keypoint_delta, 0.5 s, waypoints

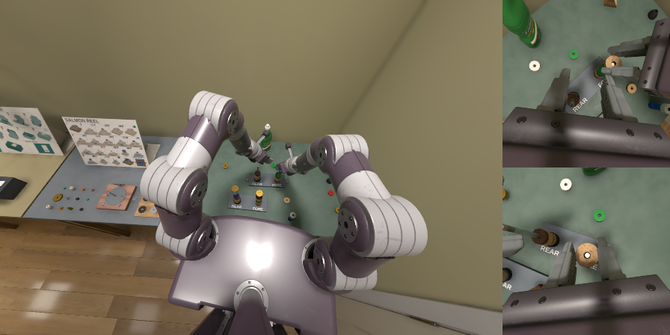R 152 743 458, -22 84 49, 91 0 41, 33. L 75 680 470, 48 82 33, 56 0 -83, 47. Base. Camera 915, 0 86 52, 100 0 0

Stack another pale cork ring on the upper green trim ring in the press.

R499519500506498505495498499 L500500499499501502498500501
